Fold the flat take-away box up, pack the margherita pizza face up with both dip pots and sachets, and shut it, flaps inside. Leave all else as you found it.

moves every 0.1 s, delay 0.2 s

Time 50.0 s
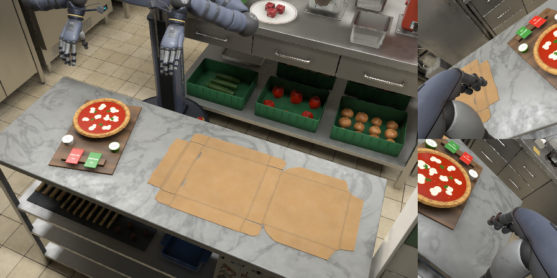C546 R375742600500600500473500404096t515488623i521606624m504606625r487607622l472604602e316718665 L470722562500600500527500596096t515512623i521394624m504394625r487393622l472396602e542713612

hold
B500500502
B501500508
B503500516
B504500524
R501500499 B505500532
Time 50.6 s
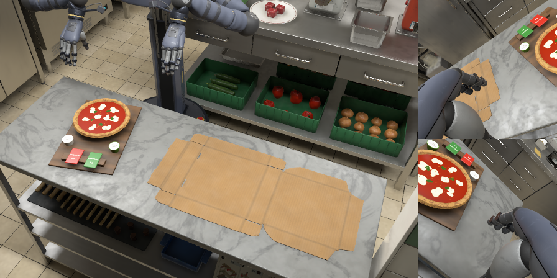C546 R376742599500600500474500403096t515488623i521606624m504606625r487607622l472604602e317718664 L472722563500600500525500597096t515512623i521394624m504394625r487393622l472396602e543713613

L501500500 B506500539
R501500500 B506500546
R501500500 L501500501 B507500552
B509501558
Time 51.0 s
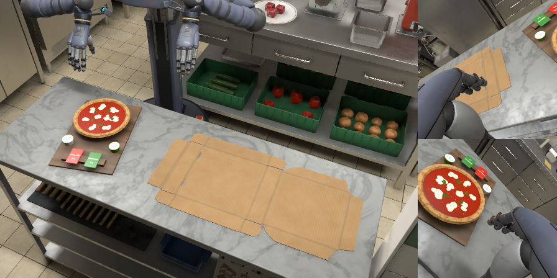C546 R387742590500600500485500401096t515488623i521606624m504606625r487607622l472604602e320718650 L486722564500600500515500599096t515512623i521394624m504394625r487393622l472396602e550713621

L501500500 B510501563
R501500499 B510501567
L501500500 B511501571
L501500501 B511501575
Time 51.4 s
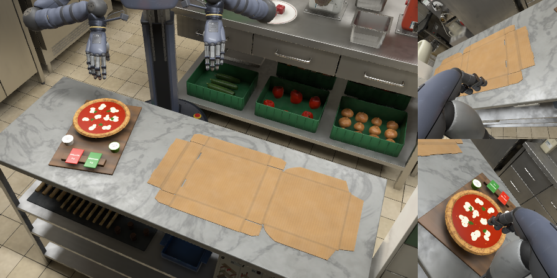C546 R408742578500600500503500400096t515488623i521606624m504606625r487607622l472604602e330718626 L510722571500600500496500600096t515512623i521394624m504394625r487393622l472396602e562713638

B511501578
B512501579
B513501580
B512501581
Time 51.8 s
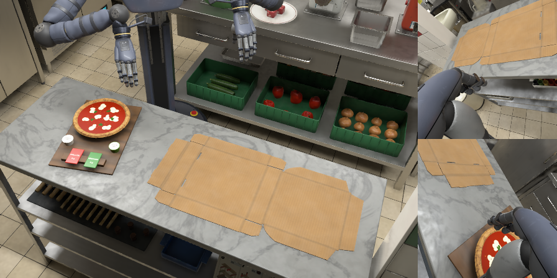C546 R437742569500600500527500404096t515488623i521606624m504606625r487607622l472604602e350718597 L538722586500600500473500596096t515512623i521394624m504394625r487393622l472396602e573713663

B512501581
B512501579
B512501577
B511501575
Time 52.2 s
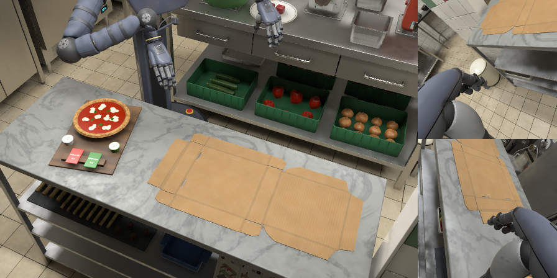C546 R469742566500600500550500413096t515488623i521606624m504606625r487607622l472604602e378718572 L562723608500600500450500587096t515512623i521394624m504394625r487393622l472396602e577713691

B510501572
B510501568
B510501563
B509501557
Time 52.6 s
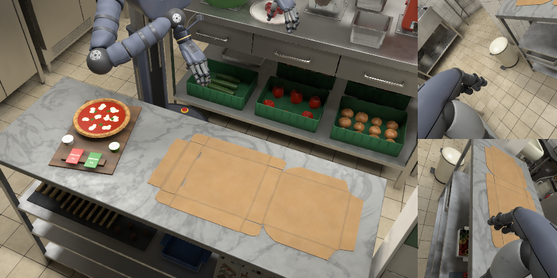C546 R499742571500600500568500427096t515488623i521606624m504606625r487607622l472604602e409718556 L580723633500600500431500573096t515512623i521394624m504394625r487393622l472396602e575713718

B507501551
B506501545
B506501539
L499499499 B505501531
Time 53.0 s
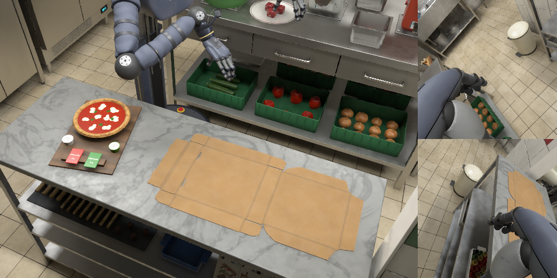C546 R519742579500600500580500440096t515488623i521606624m504606625r487607622l472604602e435718549 L589723654500600500420500560096t515512623i521394624m504394625r487393622l472396602e569713738

R499500499 B504501524
B502501516
L499500499 B501501509
B504501504
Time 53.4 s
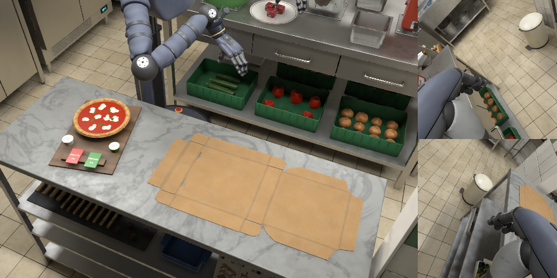C546 R530742585500600500585500447096t515488623i521606624m504606625r487607622l472604602e449718547 L592723665500600500415500552096t515512623i521394624m504394625r487393622l472396602e564713748

B515501505
R501501499 B529501508
B543501509
L506503497 B552500510
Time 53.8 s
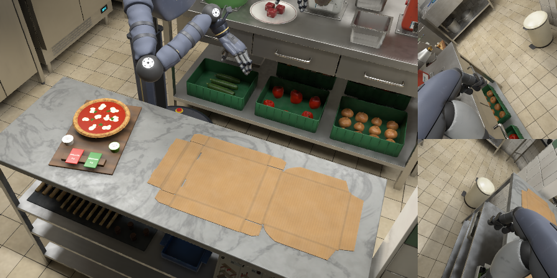C546 R534741585501600500586499450096t515488623i521606624m504606625r487607622l472604602e456718545 L594722668500600500413501550096t515512623i521394624m504394625r487393622l472396602e565713750

B555500512
B552500514
B545500513
B534500510
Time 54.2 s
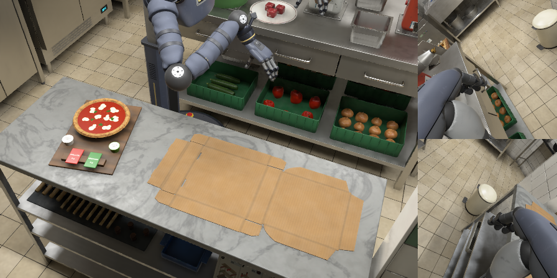C546 R560742577500600500588500453096t515488623i521606624m504606625r487607622l472604602e479718535 L616723661500600500411500546096t515512623i521394624m504394625r487393622l472396602e580713744

B519500506
hold
B500500501
B501500502
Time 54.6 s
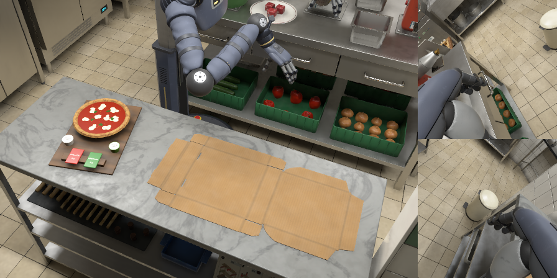C546 R574742573499600500589501455096t515488623i521606624m504606625r487607622l472604602e497718528 L628723659499600500410499544096t515512623i521394624m504394625r487393622l472396602e591713740

B502500503
B503500503
B505500503
B506500503
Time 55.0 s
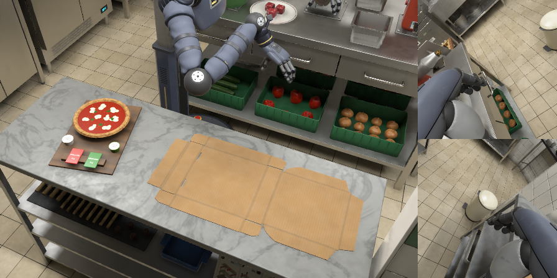C546 R573742573500600500589500455096t515488623i521606624m504606625r487607622l472604602e497718528 L627722659500600500410500544096t515512623i521394624m504394625r487393622l472396602e592713740

B506500502
B506500502
B507500502
B508500502
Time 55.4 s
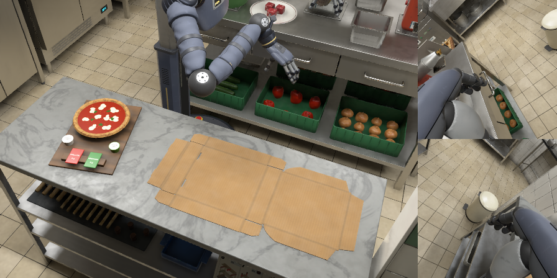C546 R576742573500600500590500456096t515488623i521606624m504606625r487607622l472604602e501718527 L629722659500600500410500543096t515512623i521394624m504394625r487393622l472396602e593713740

B509500502
B509500503
B510500503
B510500503
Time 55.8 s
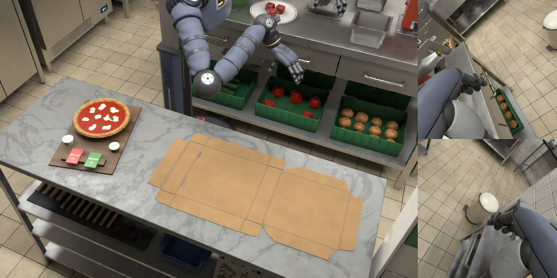C546 R580742572500600500590500457096t515488623i521606624m504606625r487607622l472604602e505718525 L633722659500600500410500543096t515512623i521394624m504394625r487393622l472396602e596713739

B510500503
B510500503
B511500503
B511500503
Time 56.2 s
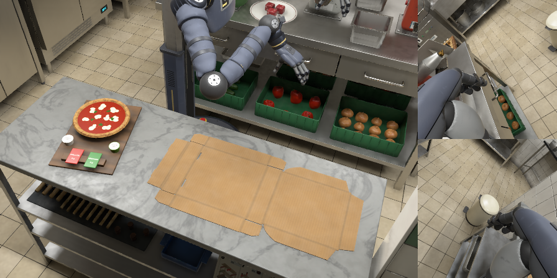C546 R585742571500600500591500458096t515488623i521606624m504606625r487607622l472604602e510718523 L637722658500600500409500542096t515512623i521394624m504394625r487393622l472396602e599713738

B510500503
B510500503
B510500504
B510500504
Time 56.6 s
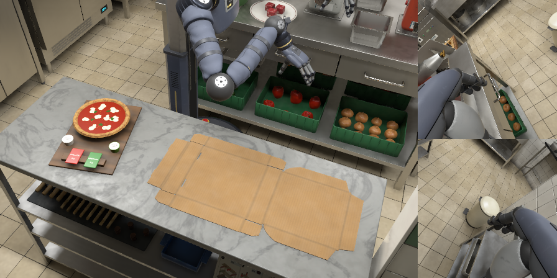C546 R590742570500600500591500459096t515488623i521606624m504606625r487607622l472604602e515718522 L641723658500600500409500541096t515512623i521394624m504394625r487393622l472396602e602713737

B510500503
B509500503
B508500503
B508500502
